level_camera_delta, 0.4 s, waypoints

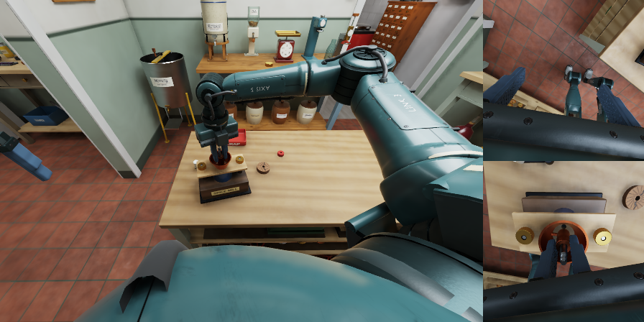R -69 359 372, 0 100 0, 89 0 46, 20. L -421 227 167, 0 100 0, 92 0 39, 110. Base. Head -23 46. Camera 527, 0 72 70, 100 0 0

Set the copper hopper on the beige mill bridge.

R500502500500500500511 L500501500 B500500500 E500500
